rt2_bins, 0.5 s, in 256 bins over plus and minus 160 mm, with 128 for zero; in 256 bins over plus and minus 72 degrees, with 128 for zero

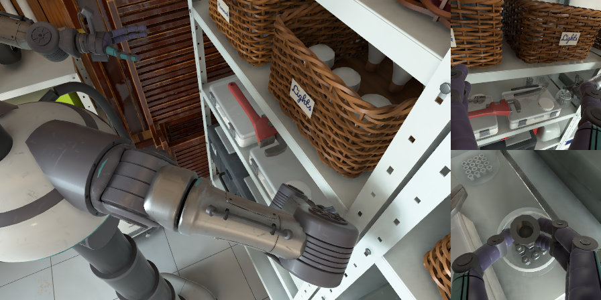R 226 -493 122, 24 -74 -63, -95 -31 0, 15, tips 0 -14 96, 8 13 97, -8 11 97. L 306 -6 446, 39 -92 -7, -92 -40 4, 83, tips 0 50 96, 8 -49 97, -8 -49 97. Camera -135 -371 801, 56 24 -79, 36 -93 -3

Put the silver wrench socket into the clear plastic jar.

0 128 122 113 128 128 128 255 128 128 128 128 128 128 128 128 128 128 128 128 128 128 128 0 128 128 128 128 128 128 128 128 128
